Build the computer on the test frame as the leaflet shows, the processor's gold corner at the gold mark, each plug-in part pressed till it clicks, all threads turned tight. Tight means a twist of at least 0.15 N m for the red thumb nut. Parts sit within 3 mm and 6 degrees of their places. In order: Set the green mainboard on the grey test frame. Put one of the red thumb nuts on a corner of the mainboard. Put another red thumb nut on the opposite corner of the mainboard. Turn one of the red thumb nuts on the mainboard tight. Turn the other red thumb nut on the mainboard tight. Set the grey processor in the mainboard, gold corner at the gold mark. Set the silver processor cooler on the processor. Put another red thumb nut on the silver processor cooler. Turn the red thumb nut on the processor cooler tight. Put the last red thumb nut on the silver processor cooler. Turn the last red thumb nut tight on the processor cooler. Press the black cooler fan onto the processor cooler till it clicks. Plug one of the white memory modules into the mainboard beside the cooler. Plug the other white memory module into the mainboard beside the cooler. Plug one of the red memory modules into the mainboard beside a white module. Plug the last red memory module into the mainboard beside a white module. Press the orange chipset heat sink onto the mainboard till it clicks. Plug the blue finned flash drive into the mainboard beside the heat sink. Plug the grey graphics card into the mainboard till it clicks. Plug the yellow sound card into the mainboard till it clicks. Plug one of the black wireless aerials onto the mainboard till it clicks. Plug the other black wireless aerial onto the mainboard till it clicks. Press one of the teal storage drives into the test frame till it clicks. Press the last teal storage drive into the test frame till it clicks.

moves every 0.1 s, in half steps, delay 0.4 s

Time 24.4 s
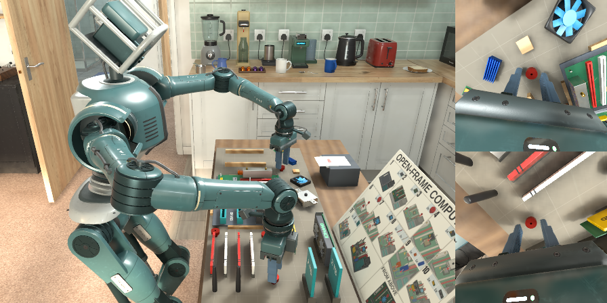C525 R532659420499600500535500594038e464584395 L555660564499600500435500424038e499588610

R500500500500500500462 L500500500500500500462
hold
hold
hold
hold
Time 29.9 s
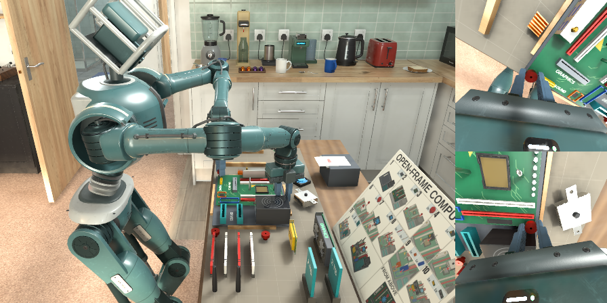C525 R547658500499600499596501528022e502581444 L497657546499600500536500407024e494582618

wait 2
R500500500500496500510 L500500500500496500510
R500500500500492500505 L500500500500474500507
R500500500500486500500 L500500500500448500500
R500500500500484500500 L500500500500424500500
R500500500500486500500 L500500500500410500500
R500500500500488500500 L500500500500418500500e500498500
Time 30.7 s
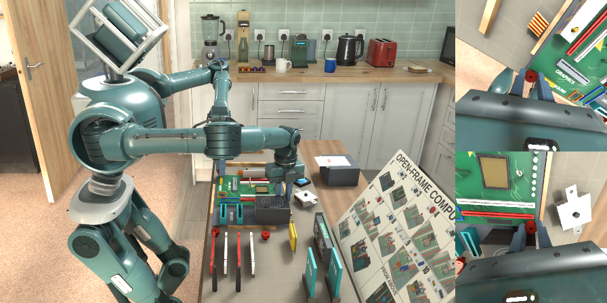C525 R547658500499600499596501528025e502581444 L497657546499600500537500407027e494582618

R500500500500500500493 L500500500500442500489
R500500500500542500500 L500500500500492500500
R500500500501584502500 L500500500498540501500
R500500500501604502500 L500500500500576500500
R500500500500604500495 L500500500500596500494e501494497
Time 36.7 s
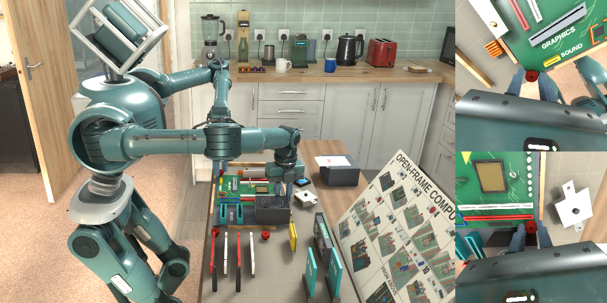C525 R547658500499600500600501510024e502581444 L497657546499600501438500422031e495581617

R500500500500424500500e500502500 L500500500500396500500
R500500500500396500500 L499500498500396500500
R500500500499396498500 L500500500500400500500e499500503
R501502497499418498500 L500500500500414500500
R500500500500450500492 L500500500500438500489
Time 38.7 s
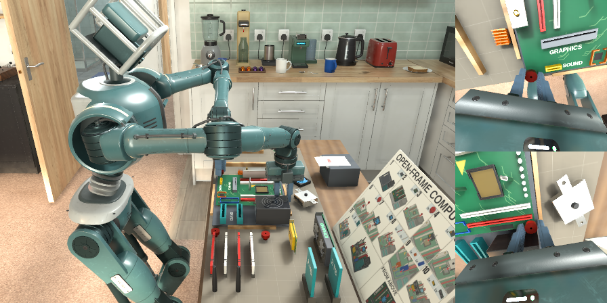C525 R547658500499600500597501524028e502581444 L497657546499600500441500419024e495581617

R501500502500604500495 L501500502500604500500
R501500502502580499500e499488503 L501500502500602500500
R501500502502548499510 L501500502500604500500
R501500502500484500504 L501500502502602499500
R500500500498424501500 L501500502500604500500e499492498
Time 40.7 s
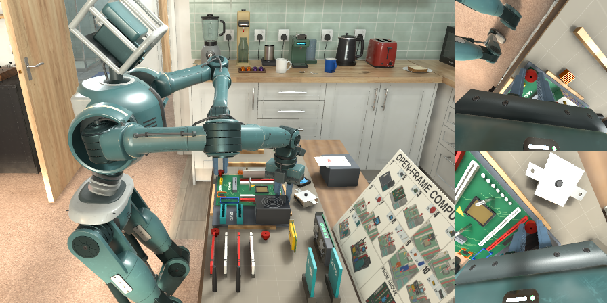C525 R547658500499600500586501449023e502579444 L497657546500600499593500537024e494578617

R500500500500492500510 L501500502500494500510
R500500500500454500505 L501500502500472500507
R500500500500414500500 L500500500500446500500
R500500500500396500500 L499500498500422500500e502496495
R502500499500398500500 L500500500500406500500
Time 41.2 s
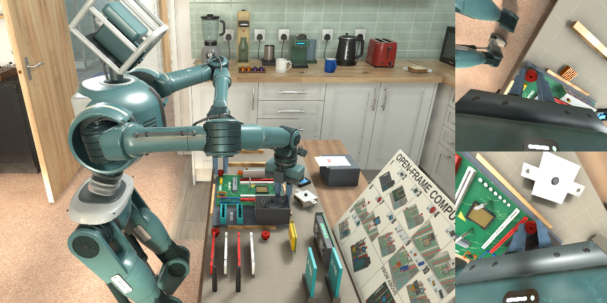C525 R547658500499600500585501447023e502579444 L497657546500600499595500532024e494578617

R502500499499420498500 L500498500500400500500
R500500500497454499492e499494503 L500500500500398500500
R498500501500518500500 L500500500500398500500
R500498500501576502500 L500500500500396500500
R500498500501602502500 L500500500500396500500e502500495
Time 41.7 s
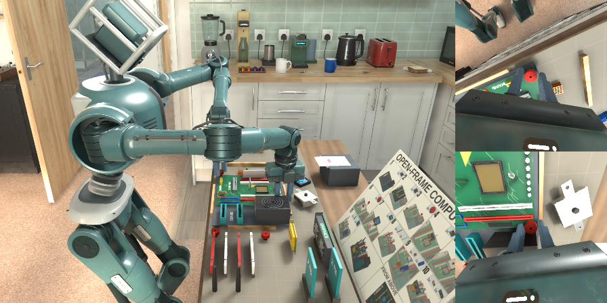C525 R547658500499600500597501525028e502582443 L497657546500600499555500584031e494578617

R501498502500602500496 L500500500500398500500
R501498502502582499500 L500500500500398500500
R501498502502548499510 L500500500500396500500
R500498500500484500505 L500500500500396500500e501500502
R500500500500424500500 L500500500500396500500
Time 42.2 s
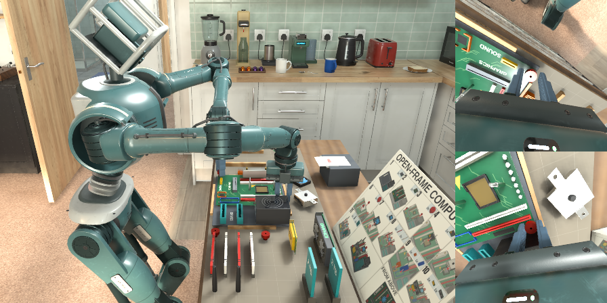C525 R547658500499600500598501479023e502581444 L497657546501600501461500592031e495579617

R500502500500398500500 L500500500499396498500
R499502498500396500500 L500500500499396498500e499502498
R502500499499418498500e500502500 L500500500500398500500
R499500498499452498492 L500500500498398501500
R500500500500516500500 L500500500498396501500
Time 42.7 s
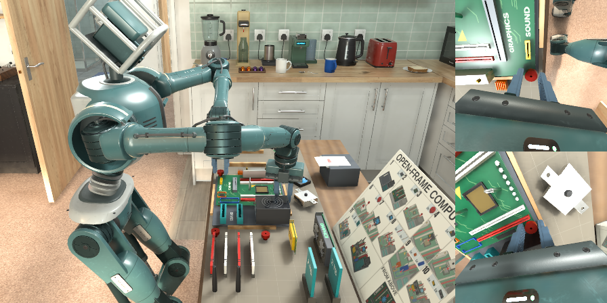C525 R547658500499600500599501487028e502580444 L497657546500600501402500518031e495580617

R500500500501576502500 L498500501500396500500
R501500502501602502500 L500500500500398500500e500498500
R501500502501604502496 L501500497500396500500
R501500502500582500500 L502500499500396500500
R501500502500548500510 L500502500500396500500
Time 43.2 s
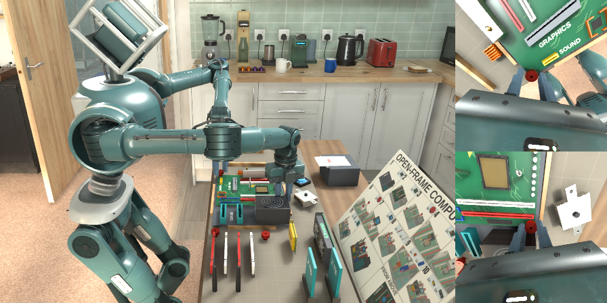C525 R547658500499600500598501519023e502581443 L497657546499600500431500428031e494581618

R501500502500484500505 L500500500500396500500e499500503
R500500500500424500500 L500500500500398500500
R499500498500398500500 L499500498500398500500
R499500498499398498500 L499500498498400501500e498502501
R500500500499418498500e501500502 L500500500498414501500
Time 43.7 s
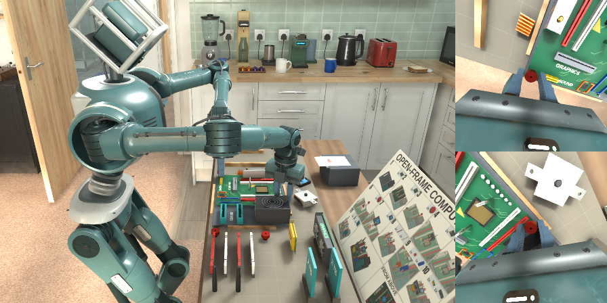C525 R547658500499600500589501454032e502580444 L498657546499600500522500402031e494583618

R500500500498452501492 L499500503500440500489
R500500500500516500500 L500500500500490500500
R500500500500576500500 L500500500500540500500
R500500500501604502500 L500500500500576500500
R500500500503604501496 L500500500500596500500
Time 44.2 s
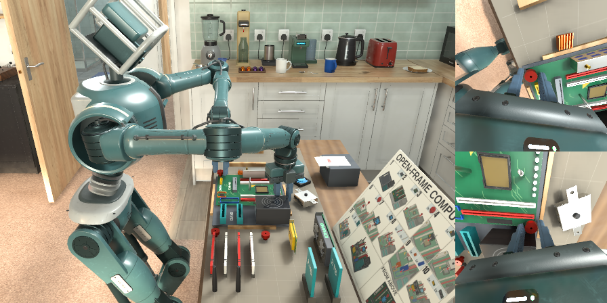C525 R547658500499600499594501534024e502582443 L497657546500600499589500455030e494583619

R501500502502582499500 L500500500502602499494e503494496
R501500502500548500510 L500500500502602499500
R500500500500484500505 L500500500500604500500
R500502500500422500500 L498500501500602500500e500494500
R500502500500396500500 L498500501502602499500
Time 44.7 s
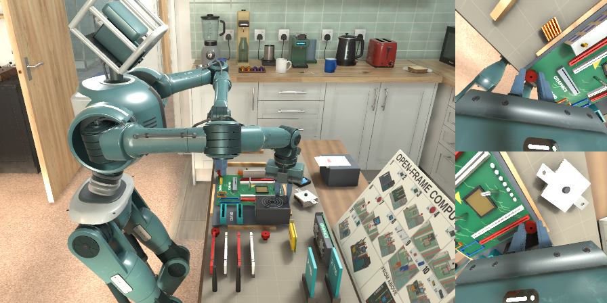C525 R547658500499600500593501463023e502580444 L497657546499600499552500415024e494583619

R502500499499396498500e501502502 L498500501502604499500
R499498498499420498500 L499500503500604500500
R498498501500452500492 L499500503503604501500e502494499
R500500500500516500500 L499500503502604499500
R500500500500576500500 L501500502500604500500
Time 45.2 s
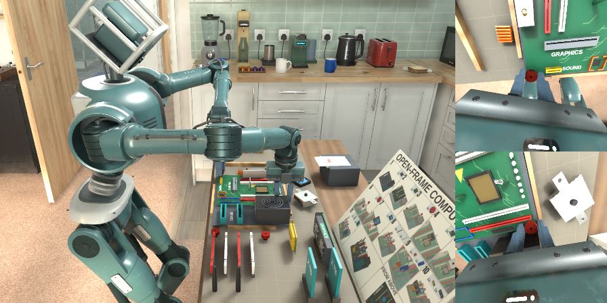C525 R547658500499600500600501507028e502581444 L497657546499600500459500409024e494582618

R500500500500602500500 L501500502502602499500e501492497
R501500502501604502496 L501500502502602499500
R501500502501584502500 L501500502502604499500
R501500502500548500510 L501500502500604500500
R501500502500482500505 L501500502500602500500e499492498
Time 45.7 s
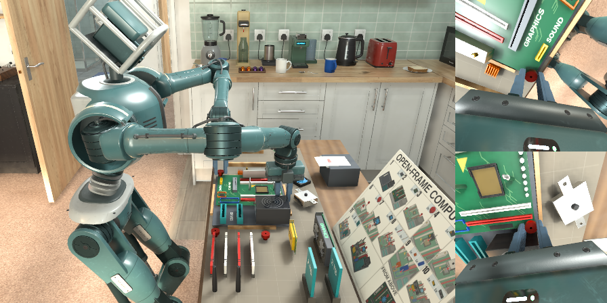C525 R547658500499600500600501500023e502581444 L497657546500600500401500485024e495581617

R500500500500424500500 L501500502502602499500
R499502498500398500500 L501500502502604499500
R500500500500396500500e500502500 L501500502500604500500
R500500500499416498500 L501500502500604500500
R500500500499452498492 L501500502502604499500e500492500
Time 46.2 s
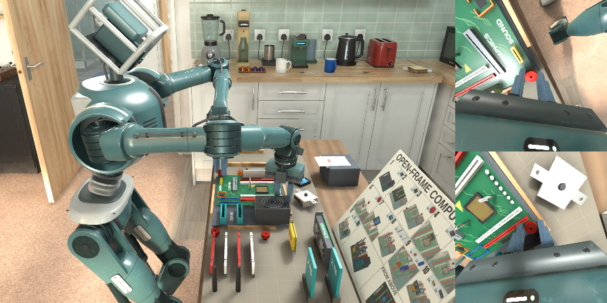C525 R547658500499600500595501468028e502580444 L497657546500600500433500574024e495580617

R500500500500518500500 L501500502500602500500
R500500500501576502500 L501500502500602500500
R500500500501602502500 L501500502502604499500e500494500
R501500502501604502496 L501500502500602500500
R501500502500584500500 L501500502500586500500
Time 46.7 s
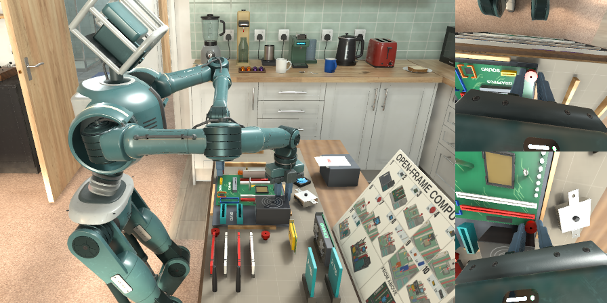C525 R547658500499600500594501534023e502581444 L497657546501600500525500597024e494579617

R501500502500556500500 L501500502502566499500
R501500502500528500500 L500500500500538500500
R501500502500508500500
hold
hold
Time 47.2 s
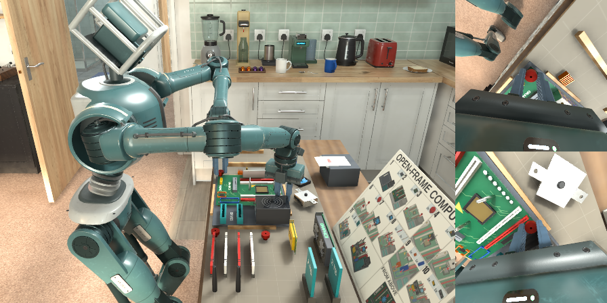C525 R547658500499600500588501453023e502580444 L497657546500600499591500542024e494579617

R501500502500454500510 L501500502500474500510e500490496
R501500502500408500505 L501500502500444500507
R500500500500392500500 L502500499500420500500
R499500498498396501500 L500500500500404500500
R501500497499420498500e501498502 L500500500500400500500
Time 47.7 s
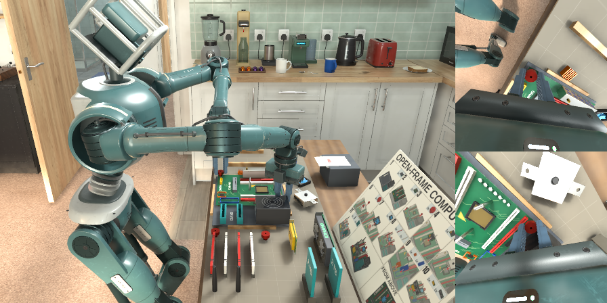C525 R547658500499600500587501450022e502580444 L497657546500600499594500534024e494579617

R500500500500452500492 L500500500500398500500
R500500500500516500500 L500500500500396500500
R501500502500576500500 L500500500500396500500e501498502
R501500502500604500500 L500500500500396500500
R501498502502604499496 L500500500500396500500
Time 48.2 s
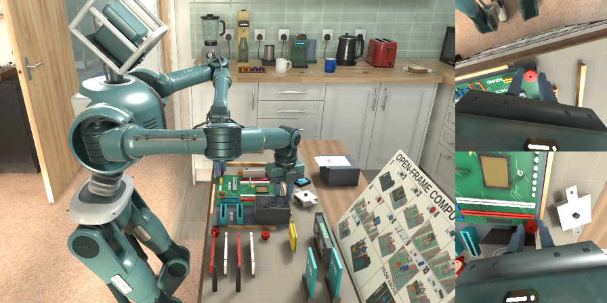C525 R547658500499600499594501533024e502581444 L497657546500600500538500592031e494579617

R501498502503582501500 L500500500500396500500
R501498502503548501510 L500500500500398500500e501500497
R501498502500484500505 L500500500500398500500
R500500500500424500500 L500500500499396498500
R500502500500396500500 L500500500499396498500
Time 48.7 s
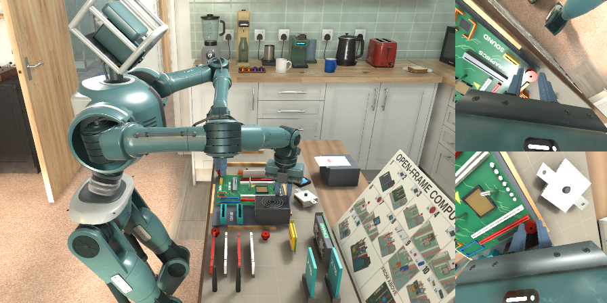C525 R547658500499600500593501463023e502580444 L497657546500600501444500583031e495580617

R499502498499396498500 L500500500500396500500e501500497
R501500497499420498500 L500500500500398500500
R499500498500452500492 L500500500500398500500
R500500500500516500500 L500500500498396501500e498502501
R500500500500576500500e501488506 L500500500498396501500
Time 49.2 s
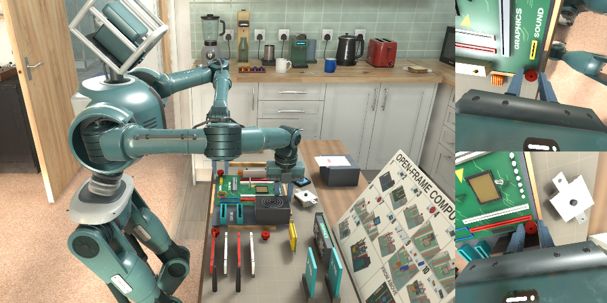C525 R547658500499600500600501508028e502581444 L497657546500600501400500499031e495581617

R501500502501604502500 L500500500500396500500
R501500502501604502496 L500500500500398500500
R501500502500582500500 L500500500500398500500
R501500502500548500510 L500500500500398500500
R501500502500484500505 L500500500500398500500e499500503
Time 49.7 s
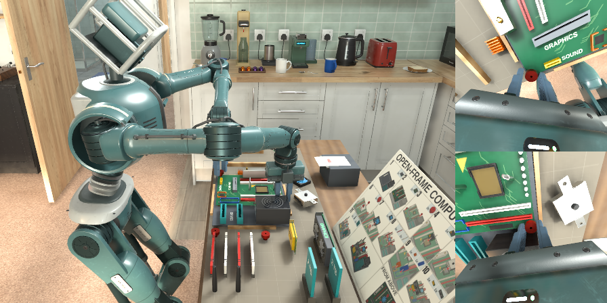C525 R547658500499600500600501500023e502581443 L497657546499600500446500416031e494581618

R500500500500422500500 L500500500500398500500
R500500500500396500500 L499500498500396500500
R500500500500398500500 L499500498498400501500e499502498
R502500499499418498500 L500500500498414501500
R499500498500450500492 L500500500500438500489
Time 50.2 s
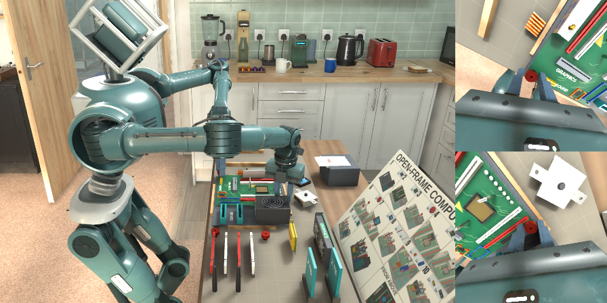C525 R547658500499600500597501477028e502581444 L497657546500600500549500413031e494582618

R500500500500516500500e499490503 L500500500500490500500
R500500500500578500500 L500500500500540500500
R500500500500604500500 L500500500500576500500
R500500500501604502496 L500500500500596500494e501494497
R501500502501582502500 L500500500502602499500
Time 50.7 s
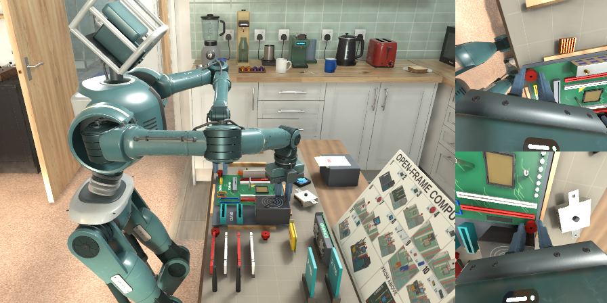C525 R547658500499600500594501535023e502583443 L497657546500600499591500459025e494583619

R501500502500548500510 L500500500502604499500
R500500500500484500505 L500500500500604500500
R500500500500424500500 L500500500500604500500e501492497
R500500500500398500500 L501500502500604500500
R500500500500398500500 L501500502500602500500
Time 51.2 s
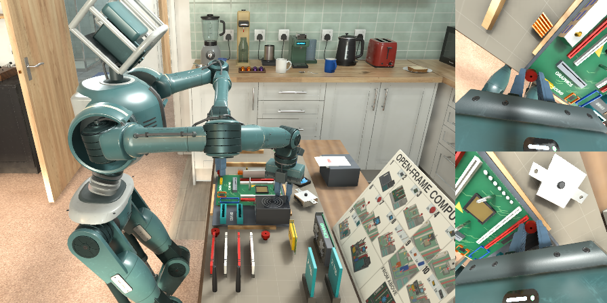C525 R547658500499600500589501454023e502580444 L497657546500600500535500406024e494582618

R502500499500418500500 L501500502502602499500
R499502498498450501492 L501500502502604499500e502492492
R500500500500516500500 L501500502502602499500
R500500500500578500500e499488503 L501500502502604499500
R500500500500604500500 L501500502502604499500
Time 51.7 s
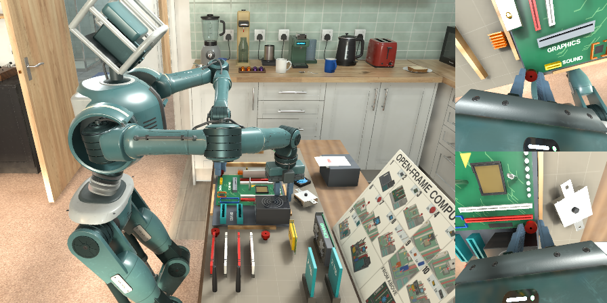C525 R547658500499600500597501524028e502582443 L497657546499600500441500419024e494582618

R501500502500604500496 L501500502500604500500
R501500502500582500500 L501500502500604500500e499494498
R501500502500548500510 L501500502502604499500
R501500502500484500505 L501500502502604499500
R500500500500424500500 L501500502500604500500
